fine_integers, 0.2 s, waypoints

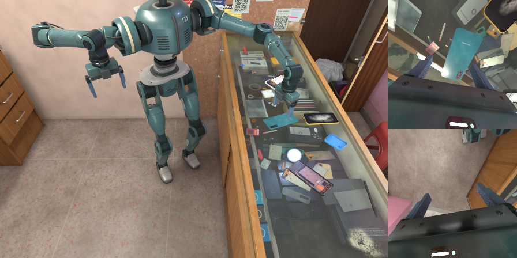R 285 -387 261, 0 0 -100, 0 100 0, 110. L 594 317 58, -1 1 -100, 100 -8 -1, 90. Base. Camera 1177 -512 882, -60 35 -72, 51 86 -2
28527,-38695,26087,3,-31415,5,11000,59435,31709,5773,-22990,-21157,32,9020,0,0,0

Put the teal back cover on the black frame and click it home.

28514,-38685,26087,8,-31414,-3,11000,60552,30545,5773,-23891,-20133,20,9020,14,-7,-1
